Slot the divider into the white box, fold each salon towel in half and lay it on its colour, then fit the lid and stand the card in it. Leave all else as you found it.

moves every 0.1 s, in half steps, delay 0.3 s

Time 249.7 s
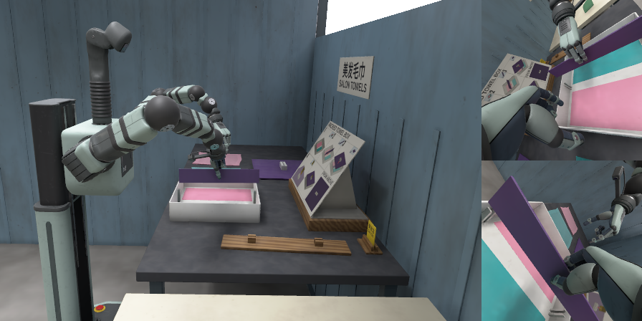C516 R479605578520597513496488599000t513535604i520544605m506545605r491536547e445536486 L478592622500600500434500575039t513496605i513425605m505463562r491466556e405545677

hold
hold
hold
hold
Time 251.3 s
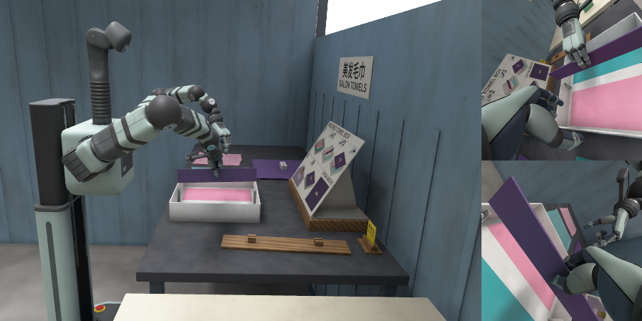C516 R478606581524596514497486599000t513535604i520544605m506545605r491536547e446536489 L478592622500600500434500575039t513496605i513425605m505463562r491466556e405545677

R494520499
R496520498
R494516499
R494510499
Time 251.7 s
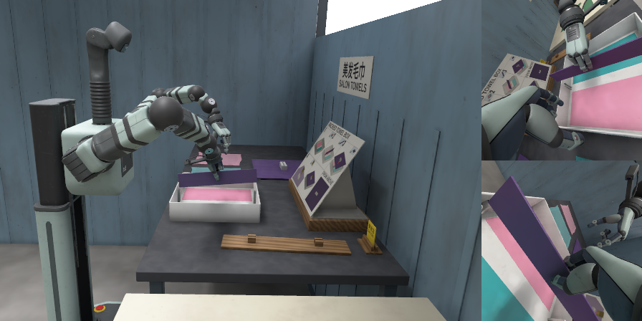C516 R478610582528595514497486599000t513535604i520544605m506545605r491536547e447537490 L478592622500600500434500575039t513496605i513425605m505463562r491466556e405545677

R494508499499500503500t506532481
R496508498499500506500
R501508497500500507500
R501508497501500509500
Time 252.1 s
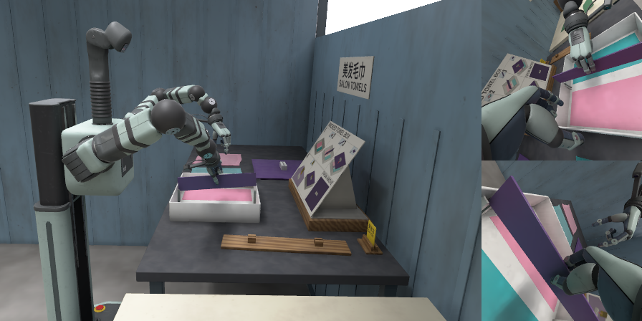C516 R477612582528595515497486599000t513535604i520544605m506545605r491536547e448539490 L478592622500600500434500575039t513496605i513425605m505463562r491466556e405545677

R502508499501500509500
R502508499500500507500
R499504498501500504500
hold
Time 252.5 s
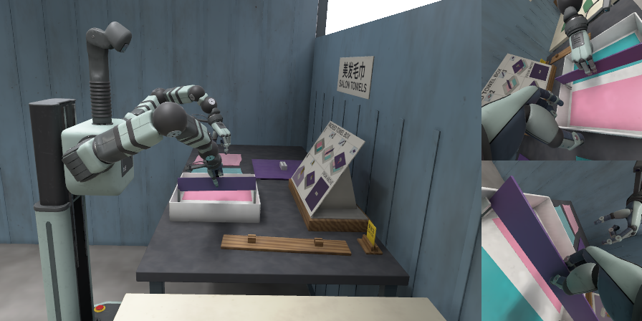C516 R478615582521597514498486599000t513534604i520544605m506545605r491536547e449541491 L478592622500600500434500575039t513496605i513425605m505463562r491466556e405545677

hold
R499500498501500502500
R498504497
R498516497501500502500
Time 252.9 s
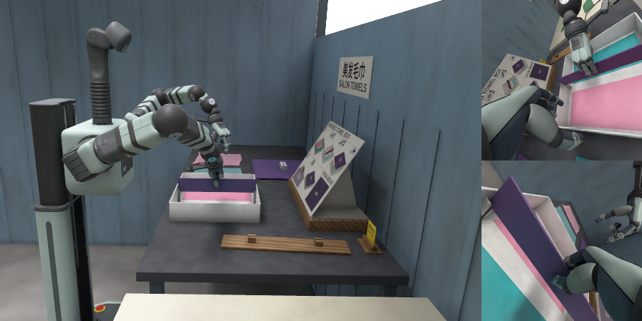C516 R478616582519597515499486599000t513534604i520544605m506545605r491536547e450542491 L478592622500600500434500575039t513496605i513425605m505463562r491466556e405545677

R499528498
R499538498
R497540499e514532503
R497530499
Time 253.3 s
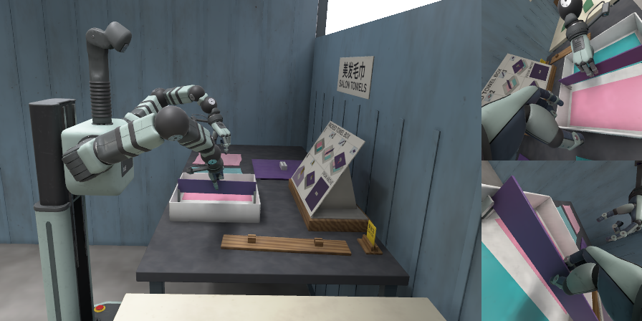C516 R478618582518597515499485599000t513534604i520544605m506545605r491536547e450543491 L478592622500600500434500575039t513496605i513425605m505463562r491466556e405545677

R499518498
R499508498
hold
hold
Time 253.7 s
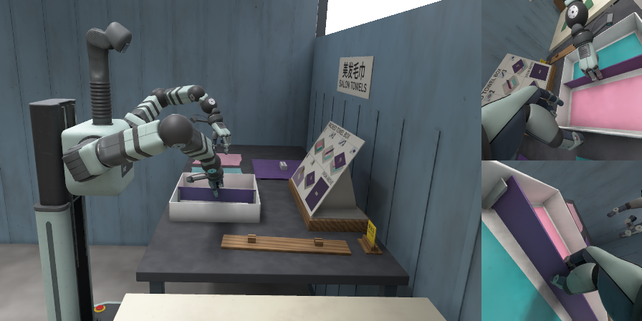C516 R478626582518597515499485599000t513534604i520544605m506545605r491536547e453548491 L478592622500600500434500575039t513496605i513425605m505463562r491466556e405545677

hold
Rt502518493i497490496m499491496 L498500494500508500500
R499498498t500499500i500499500m500499500 L497500488500514500500
Ri500501500m500501500 L495502482500518500500
L495502477500518500500
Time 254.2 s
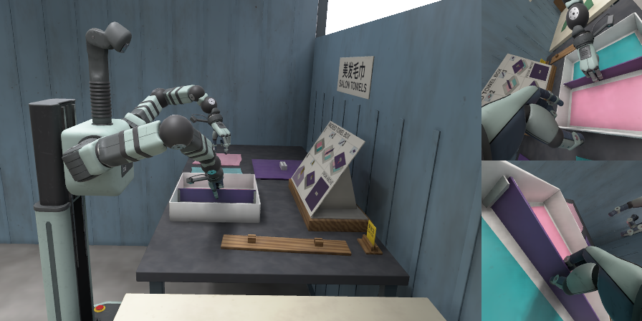C516 R478626582518597515499485599000t513534604i520544605m506545605r491536547e453549491 L478591622500600500434500575039t513496605i513425605m505463562r491466556e405545677

Rt500500499i500501499m500501499 L494502476500518500500
Ri500501500m500501500 L494502476500518500500
Rt500496500i500505500m500505500 L494502476500518500500
R496492498t500491500i500509500m499509500r500499504 L492504474502518499500
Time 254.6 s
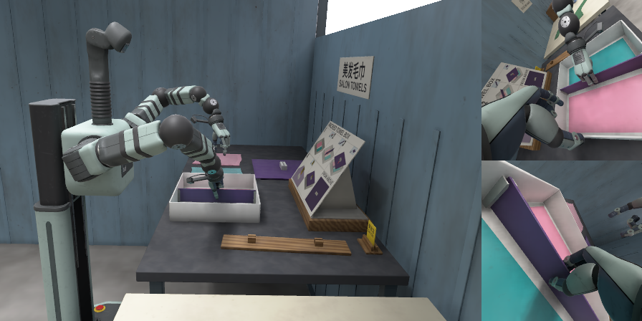C516 R478626582518597515499485599002t513532604i520546606m506546605r491536547e453549492 L477592618500600500445500584039t513496605i513425605m505463562r491466556e407543676

R496454498t500488501i500511500m499511500r500498505 L491504465500520500500
R502414496t500488500i500512500m499511500r500498506 L489506454500522500500
R516408487498500504500t499489500i500511500m500511500r500499505 L488508448499522498500
R537424476494500509500t499489500i500511500m500511500 L487510444499522498500
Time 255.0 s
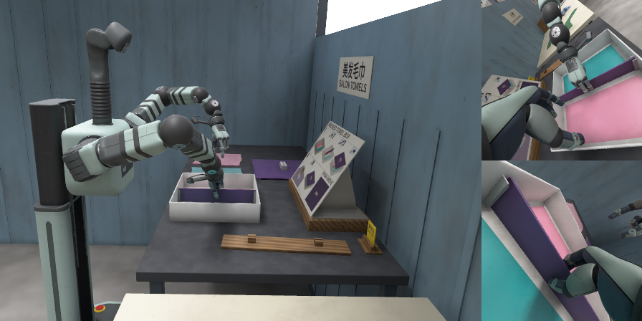C516 R478626582518597515499485599009t513529604i520550606m506551605r491536547e453548491 L476593614500600500455500590039t513496605i513425605m505463562r491466556e410542674

R565448460488498515500t500488500i500511500m500512500r500500502 L489510440500520500500
R584468450483498518500t500489500i500511500m500511500 L489512436500518500500
R586480446482498519500m500507500r500500501 L487512432500516500500
R576482452485498517500 L483512427500516500500
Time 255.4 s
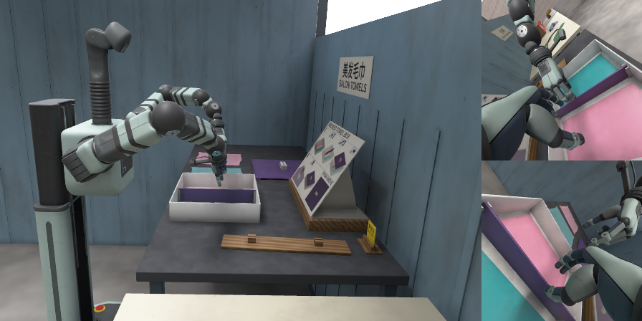C516 R482609580515598513499487599036t513515604i520564606m505564605r491534554e448539490 L474595604500600500471500596039t513496605i513425605m505463562r491466556e415540670

R557486463492498510500 L480514415500516500500e549494458
R539492472498500504500 L480518403500514500500e554496448
R531498477 L479520394500512500500e555494438
R526498481 L480518396499512498500e552494433
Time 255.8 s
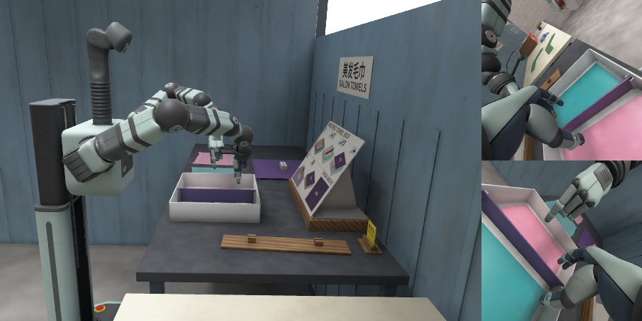C516 R499604569502600501498499600057t513505604i520574606m505574605r491534555e449539497 L472598589500600500484500599039t513496605i513425605m505463562r491466556e422537664

R519498485 L482512418499510498500e542498444
R512498490 L487508447500506500500
L492504474
hold
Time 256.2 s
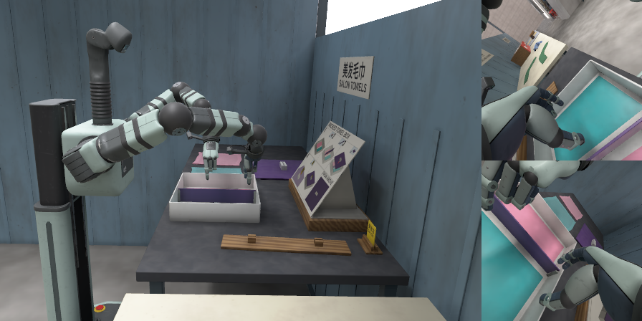C516 R507603564500600500498500600058t513504604i520575606m505574605r491534556e451541500 L468602568500600500494500600039t513496605i513425605m505463562r491466556e433536651

hold
hold
hold
Rt500498500i499502500m500496499
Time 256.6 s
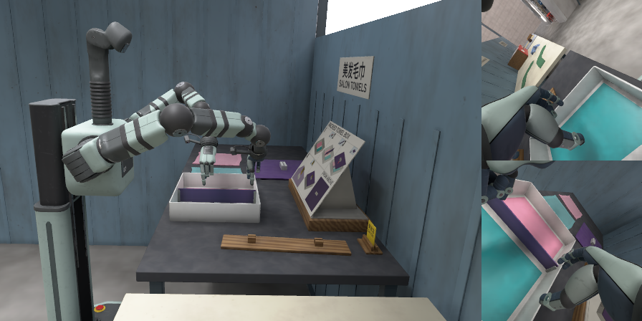C516 R509603562500600500498500600058t513504604i520575606m505574605r491534556e451542500 L466604560500600501496499600039t513496605i513425605m505463562r491466556e437535645

Rt500494500i496507500m499482492 L497500499
Rt500489500i494511499m499465474
Rt500487499i494512498m500467462
Rm501480466
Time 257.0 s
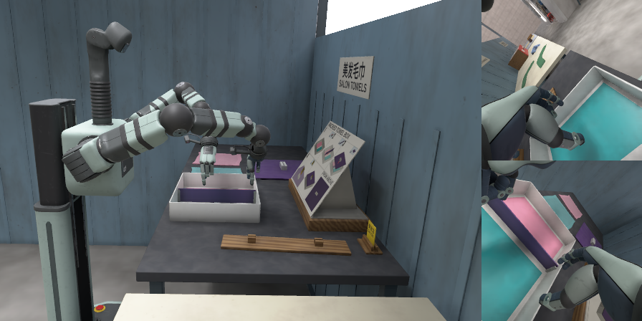C516 R509603562500600500498500600058t513503604i520576606m505572605r491534556e451542500 L466604560500600500496500600039t513496605i513425605m505463562r491466556e437535645

hold
Ri499501500
Rm500500498
hold
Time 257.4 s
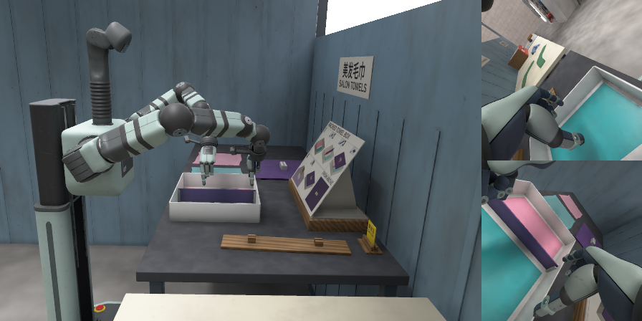C516 R509603562500600500498500600060t512490604i514588604m505537567r491534556e451542500 L466604560500600500496500600039t513496605i513425605m505463562r491466556e437535645

B499504500
B498512500
B497521500
B497530500
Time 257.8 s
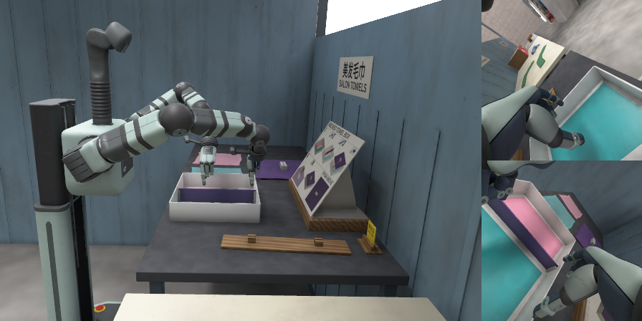C516 R509603562500600500498500600060t512490603i513589604m505537563r491534556e451542500 L466604560500600500496500600039t513496605i513425605m505463562r491466556e437535645

B496538500
B495545499
B493551499
B493556499
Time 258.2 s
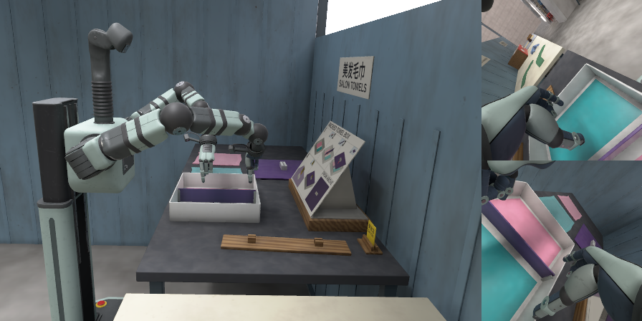C516 R507603572500600500498500600060t512490603i513589604m505537563r491534556e450542509 L465604570500600501496499600039t513496605i513425605m505463562r491466556e436535654

B492561499
B492565499
B492567500
B492568500
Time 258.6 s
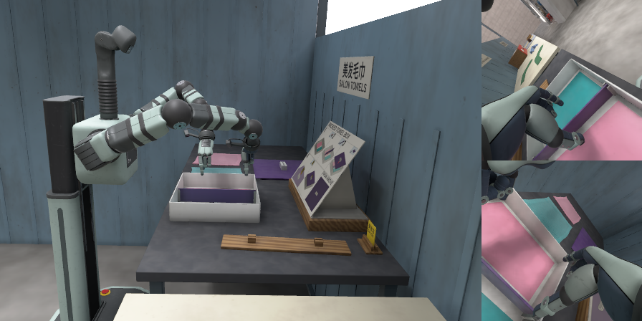C516 R504603594500600500499500600060t512490603i513589604m505537563r491534556e447542530 L461604593500600501497499600039t513496605i513425605m505463562r491466556e433535675

B491568499
B491567499
B492565499
B493562500
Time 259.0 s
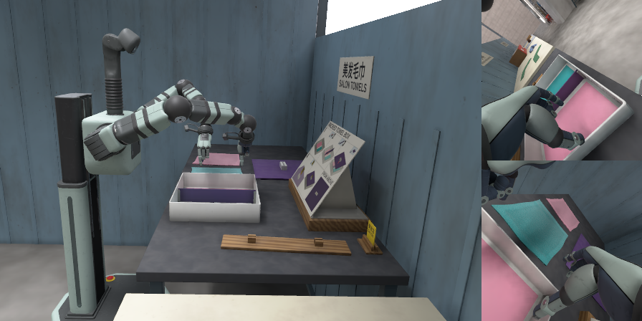C516 R500603624500600500499500600060t512490603i513589604m505537563r491534556e443542558 L458604622500600500497500600039t513496605i513425605m505463562r491466556e429535704

B493557500
B493552499
B494546499
B495538499
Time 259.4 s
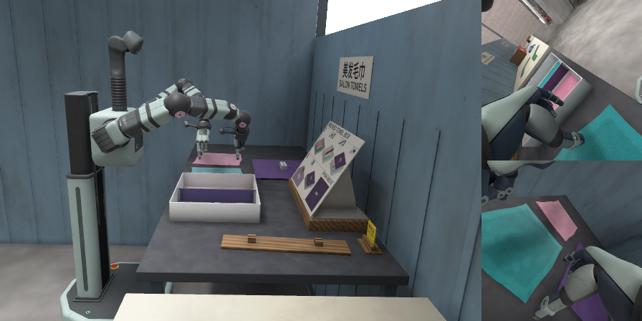C516 R497603652500600500499500600060t512490603i513589604m505537563r491534556e439542587 L454604650500600500497500600039t513496605i513425605m505463562r491466556e426535732

B496530500
B497523500
B499515500
hold
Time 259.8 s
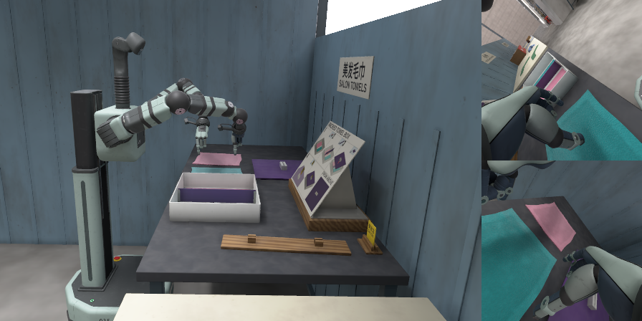C516 R494603670500600500499500600060t512490603i513589604m505537563r491534556e436542606 L451604669500600500497500600039t513496605i513425605m505463562r491466556e423535752

hold
hold
hold
R497498502
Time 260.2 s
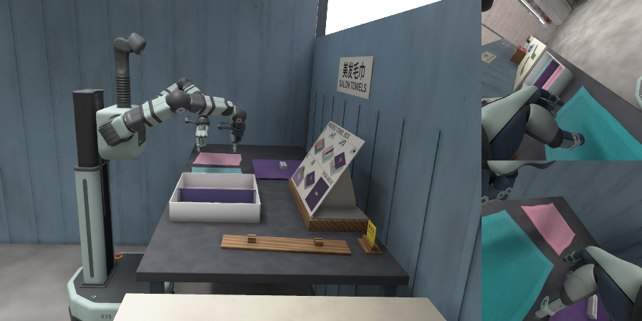C516 R493603675500600500499500600060t512490603i513589604m505537563r491534556e435542613 L451604674500600500497500600039t513496605i513425605m505463562r491466556e422535759

hold
hold
hold
hold
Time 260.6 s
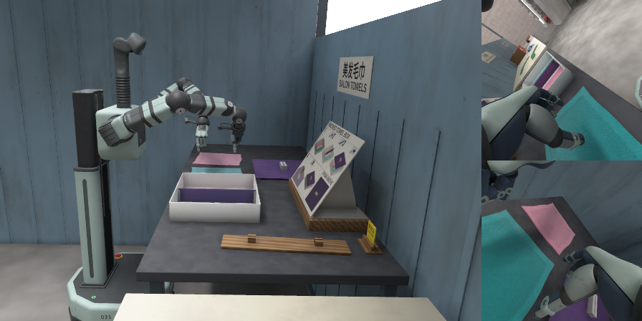C516 R493603675500600500499500600060t512490603i513589604m505537563r491534556e435542613 L451604673500600500497500600039t513496605i513425605m505463562r491466556e422535758

R496514498t500503501i500497501 L497514499
R495534496t500506501i499494501 L496534498500502500500
R493560493t500509501i499490501 L495558496
R493580490t500511501 L495576496500504500500
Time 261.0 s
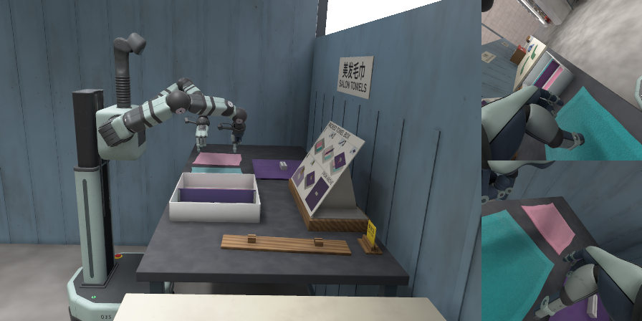C516 R493604675500600500499500600060t512490603i513588604m505537563r491534556e435542613 L451605673500600500497500600039t513496605i513425605m505463562r491466556e423536758

R493584490500502500500t500505500i500495500 L495582496
R494578494t500504500i501495500 L495576496499502498500
R495560496t500503500 L494560499499502498500
R496542498t500508500i500491500m500500499r500500499 L496544501
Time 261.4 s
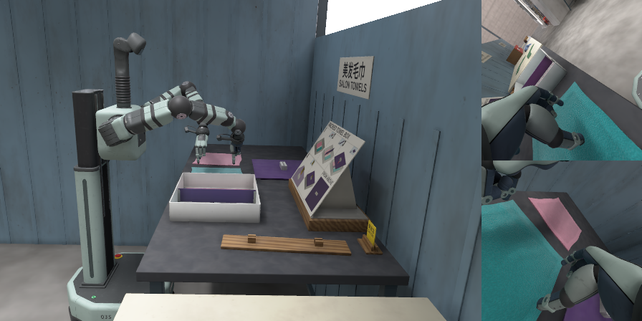C516 R493617673500600500499500600045t513500605i512579605m505537563r491534556e437547611 L450618673499600500499500600039t513496605i513425605m505463562r491466556e426540757

R497528499t500500499i500499500r501500500 L497530499e512526497
R497522499t500501500i500497500r501500500 L497522499
R497512499t500498500i500503500r500500501 L500510500
Rm500500501
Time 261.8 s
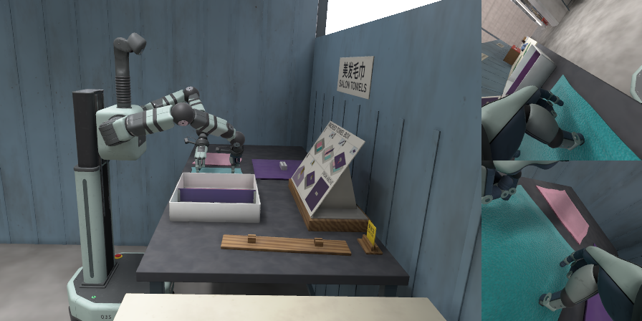C516 R492629672500600500500500600036t513505605i513572605m505537562r491534555e439553611 L450630672500600500500500600039t513496605i513425605m505463562r491466556e431547755

Ri500503500r499500500 Li499500500
Ri500503500 Lt499500500
Ri500503500
Ri500503500 L497502499
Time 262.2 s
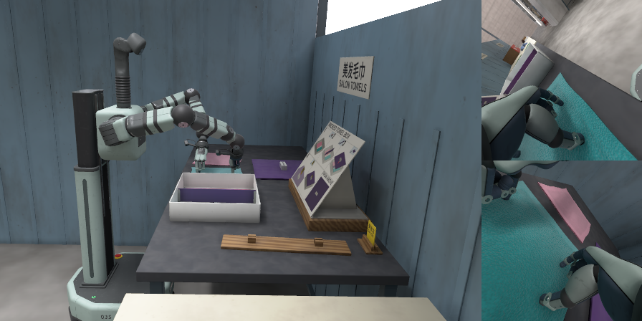C516 R492632672500600500500500600038t512505605i513574605m505537563r491534556e440555611 L450632672500600500500500600039t513496605i513425605m505463562r491466556e432550755

R498502501i500503500
R498504501 L498502501
hold
Ri500503500
hold
Rt500499500 L500502500
hold
Rt500500499i500501500 Lt500499500i500502500
Rt500504500i500497500 L498504501t500496500i500505500
hold
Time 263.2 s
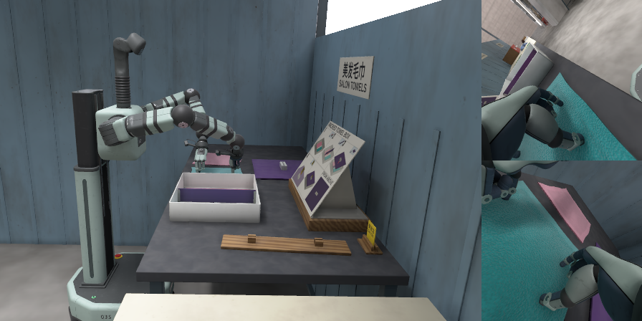C516 R492632672500600500500500600038t513504604i513574606m505537563r491534556e440555611 L450632672500600500500500600039t513496604i512426605m505463562r491466556e432550755

Rt500506500 Li500505500
R497504499i500496500 Lt500495500i500505500
Li500506500
Rt500505500i500496500
Lt500495500
Rt500505500 Li501506500
Ri500495500
Lt500494500
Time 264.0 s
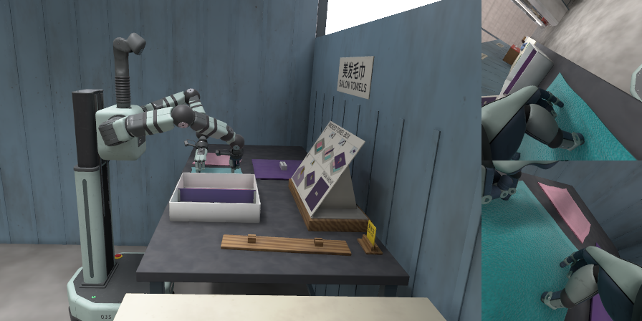C516 R492632673500600500500500600034t512508604i512573605m505537563r491534556e440555611 L450632672500600500500500600037t513496604i512429605m505463562r491466556e432550755

Rt500505500 Li500506500
hold
Ri501500500
Lt500494500
Li501505500
R499504498
Rt500504500i500499500 L498506501t500494500
Rt500504500 L498504501i500505500
L498504501t500499500
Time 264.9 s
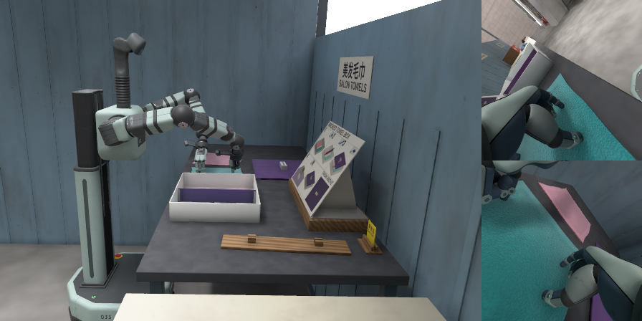C516 R492632672500600500500500600033t512510604i513574605m505537563r491534556e440555611 L450632672500600500500500600033t513493604i512431605m505463562r491466556e432550755

hold
Rt500504500
Rt500499500 Li501505500
Rt500506499i500492500m500500499r500500499
Rt501513499i501485500m500500497r500500497
Rt501518498i501481499 Li500505500
Rt501518497i501481498m500500497
Rt501516497i502482497m500500497r500500498
Rt501513497i502485497r500500498 Lt500493500i501506499m500500499r500500499
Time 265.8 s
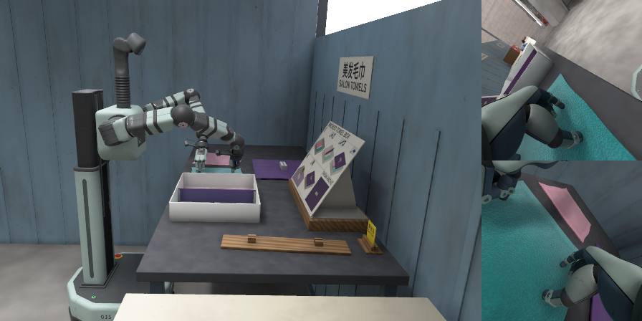C516 R492632672500600500500500600030t512512604i512572605m505537562r491534555e440555611 L450632672500600499500501600032t513493604i512433605m505463562r491466556e432550755

Rt501510497i502488497m500500497r500500498 Lt501486499i502513498m500500497r500500497
Rt500509498i501490498r500500498 Lt501480498i502518497
Rm500500497r500501498 Lt501480498i502517497m500500497
Rt500507498i501491497r500501498 Lt501482497i502514497m500500497r500500498
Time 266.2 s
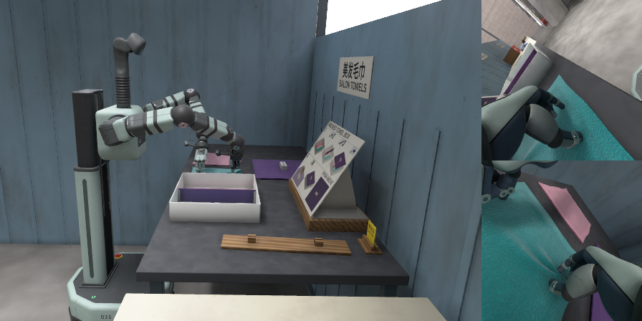C516 R492632673500600500500500600003t514530602i514554604m505537558r491534552e440556611 L450632672500600499500501600032t513493604i512433606m505463562r491466556e432550755

Rt500509498i501490497m500500498r500501498 Lt501484497i501511497r500500498
Rm500501498r500501498 Lt501486497i501508498m500500497r500500498
Ri501489497 Lt501488497i501507498r500500498
Rt500509497i501488496r500501499 Lt501488497i501507498m500500497r500500498
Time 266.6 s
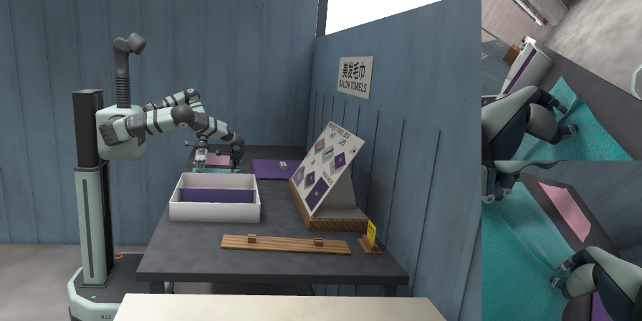C516 R492632673500600500500500600000t514533602i514551604m505537555r491534549e440556611 L450632673500600500500500600010t513480604i514450603m505463559r491466553e432550755

Rt500510497r500501499 Li501508498r500499498
Lt501489497i501509497m500500498r500499498
R499492498t501510496i502487495 L497492499t501489497m500499498r500499498
R499468498t501510496 L497468499t501488497i501510497
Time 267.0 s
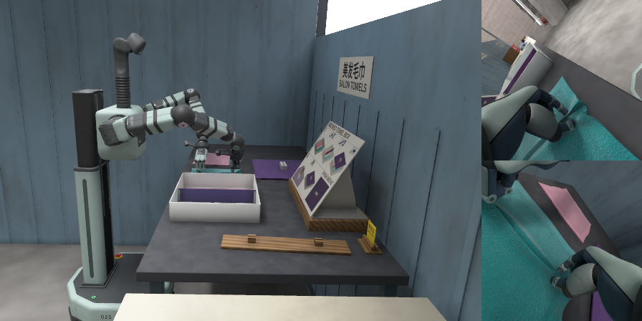C516 R492632673500600500500500600000t514534602i514552604m505538553r491535547e440555611 L450632672500600500500500600002t513473603i515453603m505463556r491466550e432550755

R499436498t501510496 L497436499r500499499
R497406499 L496406498t500489497i501511496r500499499
R495392496 L497394495t501488496i502512495
R496392486 L498394487t501487496i502513495
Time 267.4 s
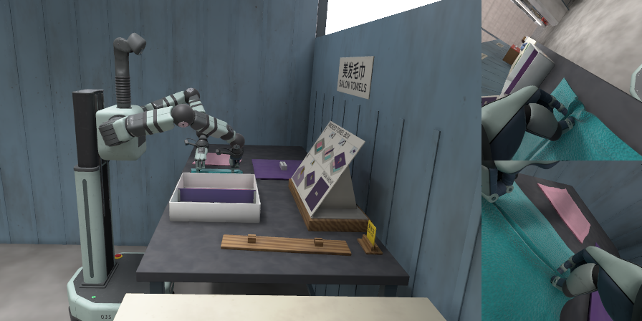C516 R492628672499600500500500600000t513535602i513552604m505538553r491536547e439551611 L450628672500600500500500600000t514470603i515453604m505462553r491465548e430546756

R500400471 L502400470e483460482
R504410452 L503410450
R505418439500498500500 L505416435500498500500t500487495i501514494
R504420430 L504420426t500486495
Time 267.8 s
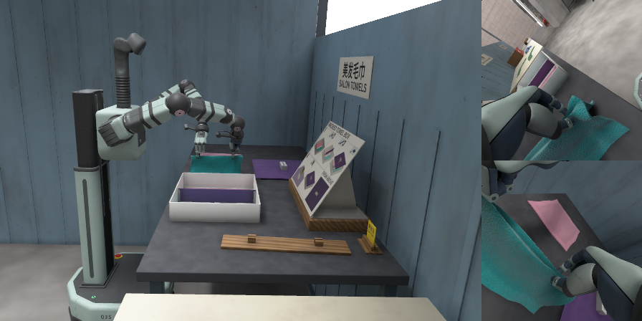C516 R492608671500600500500500600000t513535602i513552604m505538553r491536547e435542610 L450609671500600500500500600000t514470603i515453604m505462553r491464547e424537756

R502430437 L501430432
R500448452 L500448450
R501468473 L500468471
R501486490 L501488490
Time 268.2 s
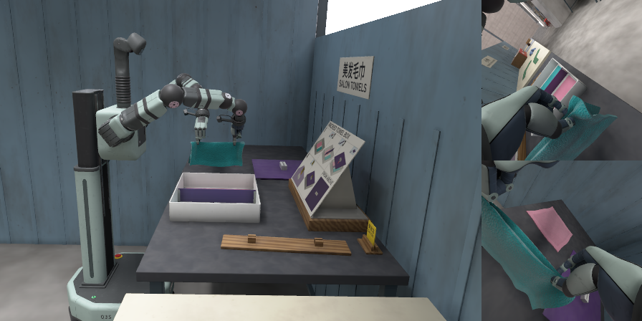C516 R493590659500600500499500600000t513535602i513552604m505538553r491536547e430535605 L451590658500600500499500600000t514470603i516454604m505462553r491464547e423529746

hold
L497500502
hold
hold
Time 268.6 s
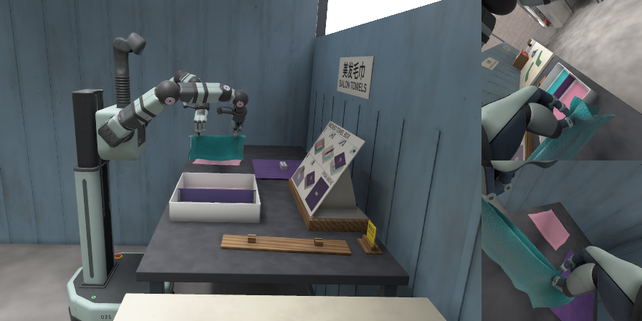C516 R494582652500600500499500600000t513535602i513552604m505538553r491536547e427532603 L452582651500600500499500600000t514470604i516454604m505462553r491464547e422525739

hold
R497500502
hold
R497498502
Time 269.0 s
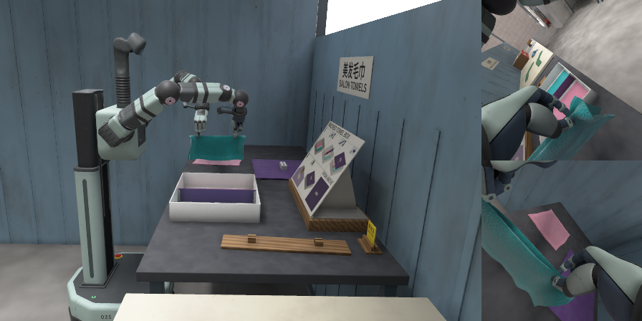C516 R494582652500600500499500600000t513535602i513552604m505538553r491536547e427532603 L451583651500600500499500600000t514470603i516454604m505462553r491464547e422526739

hold
hold
hold
hold
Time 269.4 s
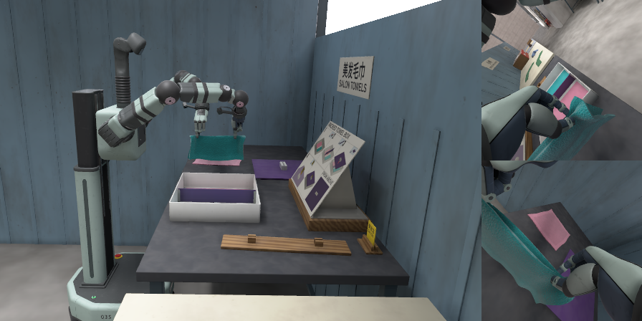C516 R494582652500600500499500600000t513535602i513552604m505538553r491536547e427532603 L451583651500600500499500600000t514470603i516454604m505462553r491464547e422526739

hold
hold
hold
B500498500
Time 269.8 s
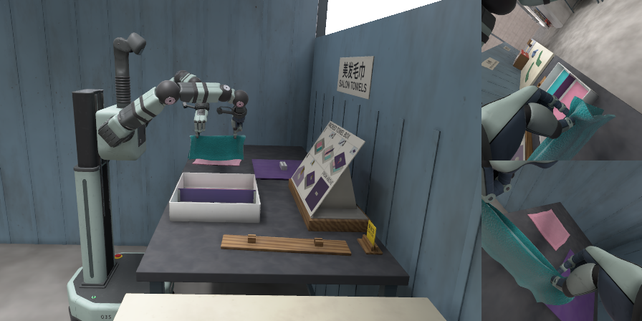C516 R494582652500600500499500600000t513535602i513552604m505538553r491536547e427532603 L451583651500600500499500600000t514470603i516454604m505462553r491464547e422526739

B500492500
B500483500
B501474500
B501465499
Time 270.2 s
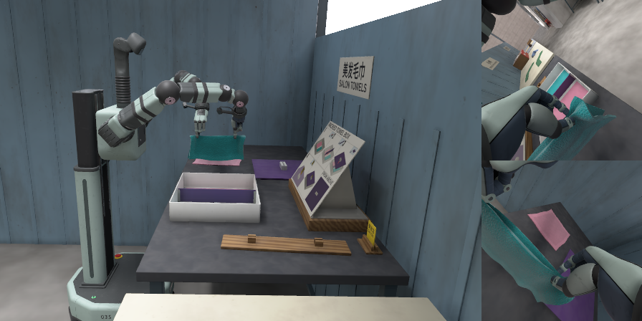C516 R494582652500600500499500600000t513535602i513552604m505538553r491536547e427532602 L451583651500600500499500600000t514470603i516454604m505462553r491464547e422526738

B501458499
B501451499
B501446499
B501441499
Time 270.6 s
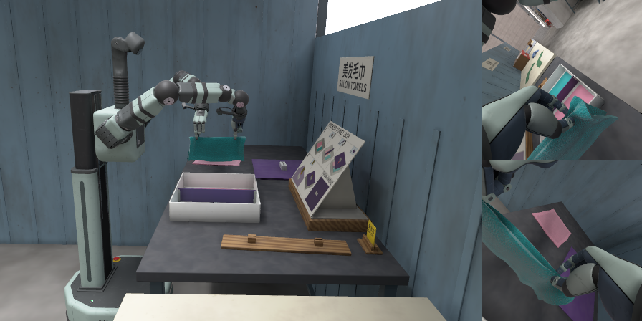C516 R494582642500600500499500600000t513535602i513552604m505538553r491536547e428532593 L452583641500600500499500600000t514470603i516454604m505462553r491464547e423526728

B502437499
B502434499
R499500498 B502434498
B501434498
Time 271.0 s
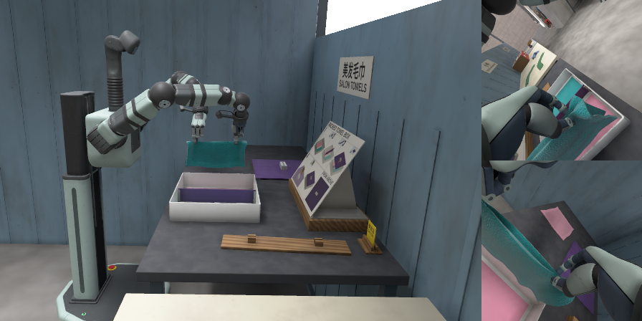C516 R494582619500600500500500600000t513535602i513552604m505538553r491536547e428532570 L452583617500600500500500600000t515470603i516454604m505462553r491464547e423526705

B501435499
B501437499
B502440499
B502445499
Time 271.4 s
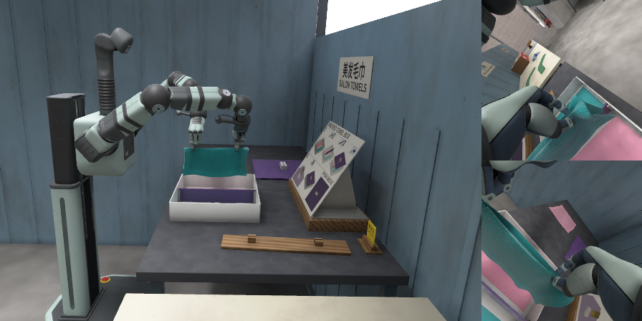C516 R495582589500600500500500600000t513535602i513552604m505538553r491536547e429532541 L453583588500600500500500600000t515470603i516454604m505462553r491464547e425526676

B501451499
B501458499
B501465499
B501473500
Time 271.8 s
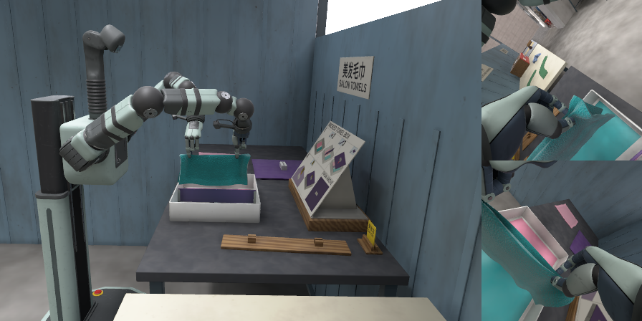C516 R496582562500600500500500600000t513535602i513552604m505538553r491536547e429532514 L454583561500600500500500600000t515470603i516454604m505462553r491464547e425526650

B500482500
B500491500
hold
hold
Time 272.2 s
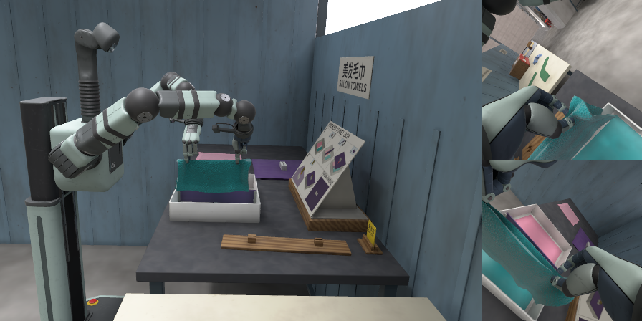C516 R496582546500600500500500600000t513535602i513552604m505538553r491536547e429532498 L454583545500600500501500600000t515470604i516454604m505462553r491464547e426526634

hold
hold
hold
hold
